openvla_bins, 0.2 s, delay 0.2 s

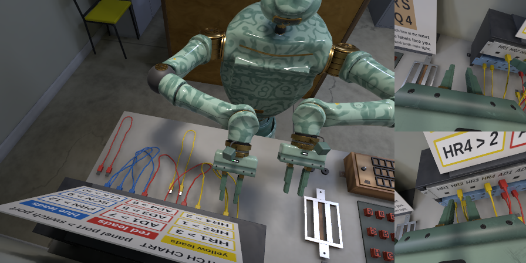R 86 179 627, -16 98 11, -97 -17 16, 27. L 265 161 633, -17 98 10, -97 -18 15, 27. Base. Camera 805, -2 -57 -82

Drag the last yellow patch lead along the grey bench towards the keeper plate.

128 128 128 128 128 128 62 128 128 128 128 128 128 62 128 126 128
